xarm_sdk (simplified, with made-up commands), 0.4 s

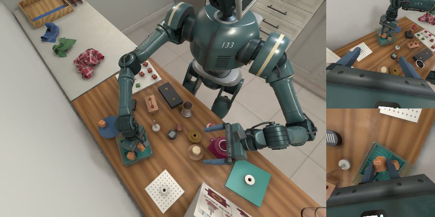R 600 -70 88, 6 16 -99, 98 19 9, 34. L 479 188 268, 43 -71 -56, -88 -46 -10, 110. Base. Camera 688 193 866, -35 -33 -88, -58 81 -7
right.set_servo_cartesian([600.5, -69.7, 87.8, 174.9, -8.2, 101.7])
right.set_gripper_position(266)
left.set_servo_cartesian([479.2, 188.5, 268.2, -170.3, -55.4, -70.4])
left.set_gripper_position(850)
base.move(0.0, 0.0, 0.0)

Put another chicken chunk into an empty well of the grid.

right.set_servo_cartesian([599.3, -62.1, 43.8, 174.9, -8.2, 102.2])
right.set_gripper_position(240)
left.set_servo_cartesian([479.2, 188.4, 268.2, -170.3, -55.4, -70.5])
base.move(-0.1, 0.1, 0.0)
